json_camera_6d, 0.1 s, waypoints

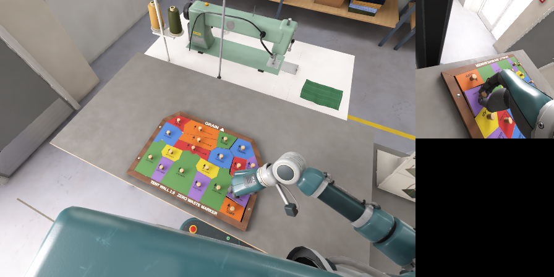R 114 193 640, 0 47 88, -99 11 -6, 4, tips 15 37 124, 24 57 126, 6 54 125, -10 43 56, -22 42 51. Base. Head 13 62. Camera 693, 0 -47 -88
{"arm": {"position": [0.114, 0.193, 0.640], "rotation": [0.122, 0.875, -0.468, -0.992, 0.106, -0.061], "gripper": 0.004, "thumb": [0.015, 0.037, 0.124], "index": [0.024, 0.057, 0.126], "middle": [0.006, 0.054, 0.125], "ring": [-0.010, 0.043, 0.056], "little": [-0.022, 0.042, 0.051]}, "base": [0.000, 0.000, 0.000], "head": [0.224, 1.082]}

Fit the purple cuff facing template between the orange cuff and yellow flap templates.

{"arm": {"position": [0.114, 0.196, 0.646], "rotation": [0.118, 0.877, -0.467, -0.993, 0.103, -0.058], "gripper": 0.000, "thumb": [0.016, 0.048, 0.120], "index": [0.022, 0.047, 0.123], "middle": [0.006, 0.050, 0.123], "ring": [-0.010, 0.043, 0.056], "little": [-0.021, 0.041, 0.051]}, "base": [0.000, -0.001, 0.000], "head": [0.211, 1.081]}
